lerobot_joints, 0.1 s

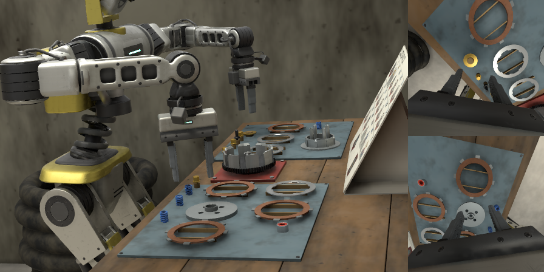R joints 107 81 -109 115 -88 87 -80, 366 -372 109, 0 0 -100, -92 -40 0, 56. L joints 128 93 -131 130 -93 89 -101, 298 358 93, 0 -1 -100, 65 -76 1, 60. Torso joints 391. Base. Camera 801 -1585 471, -31 93 -22, 95 29 -10
{"right_j1.pos": 107.1, "right_j2.pos": 80.9, "right_j3.pos": -108.8, "right_j4.pos": 114.6, "right_j5.pos": -88.3, "right_j6.pos": 87.1, "right_j7.pos": -80.1, "right_grip.pos": 51, "left_j1.pos": 127.8, "left_j2.pos": 92.9, "left_j3.pos": -130.6, "left_j4.pos": 130.1, "left_j5.pos": -92.9, "left_j6.pos": 88.7, "left_j7.pos": -101.4, "left_grip.pos": 55, "t1.pos": 390.5, "forward.pos": 0.0, "left.pos": 0.0, "turn_left.pos": 0.0}

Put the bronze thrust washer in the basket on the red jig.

{"right_j1.pos": 103.7, "right_j2.pos": 82.2, "right_j3.pos": -111.2, "right_j4.pos": 107.9, "right_j5.pos": -90.5, "right_j6.pos": 82.1, "right_j7.pos": -76.9, "right_grip.pos": 51, "left_j1.pos": 118.2, "left_j2.pos": 95.5, "left_j3.pos": -127.2, "left_j4.pos": 128.7, "left_j5.pos": -97.8, "left_j6.pos": 84.9, "left_j7.pos": -100.8, "left_grip.pos": 55, "t1.pos": 390.8, "forward.pos": 0.0, "left.pos": 0.0, "turn_left.pos": 0.0}
